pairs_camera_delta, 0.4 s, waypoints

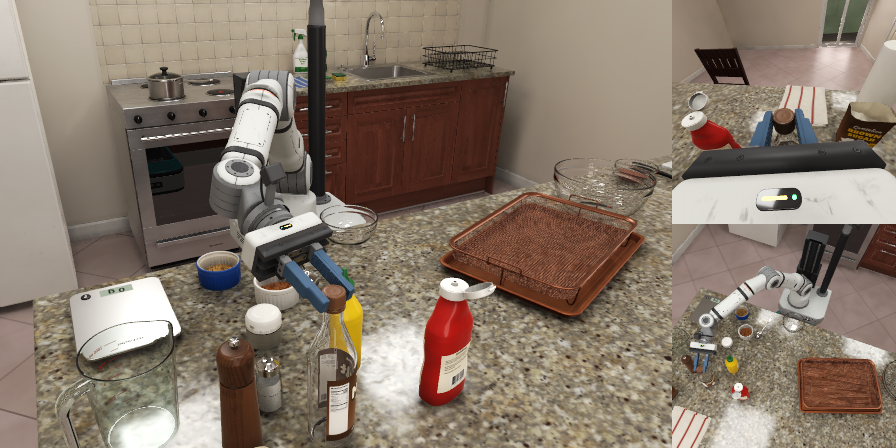R -5 87 649, 62 62 -48, -75 28 -60, 31. Camera 589, 1 -90 -43

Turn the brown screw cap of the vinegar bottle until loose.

position x=+4 y=+20 z=+3 rotation rx=+1.8 ry=-15.2 rz=-7.0 grip=-31
